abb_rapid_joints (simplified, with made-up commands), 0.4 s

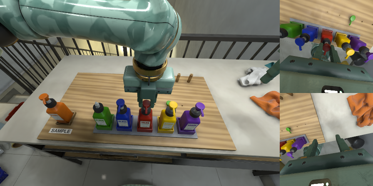R joints 126 74 -94 107 -128 135 -13, 445 -396 238, 0 0 -100, -4 -100 0, 60. L joints 119 12 -91 111 139 -105 -50, 384 -10 184, 0 0 -100, -2 -100 0, 23. Torso joints 236. Base. Head 2 50. Camera 188 3 465, 64 2 -77, 4 -100 0
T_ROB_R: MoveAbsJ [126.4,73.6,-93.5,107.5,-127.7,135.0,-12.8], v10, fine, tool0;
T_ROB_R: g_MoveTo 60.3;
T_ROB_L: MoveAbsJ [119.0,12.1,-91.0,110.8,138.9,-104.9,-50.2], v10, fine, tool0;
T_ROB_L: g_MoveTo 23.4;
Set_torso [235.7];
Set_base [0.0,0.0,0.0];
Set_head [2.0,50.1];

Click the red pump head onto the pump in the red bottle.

T_ROB_R: MoveAbsJ [126.3,73.6,-93.5,107.5,-127.6,134.9,-12.8], v10, fine, tool0;
T_ROB_L: MoveAbsJ [118.7,12.0,-91.1,110.7,138.6,-104.9,-50.3], v10, fine, tool0;
T_ROB_L: g_MoveTo 41.4;
Set_base [0.1,-0.2,0.0];
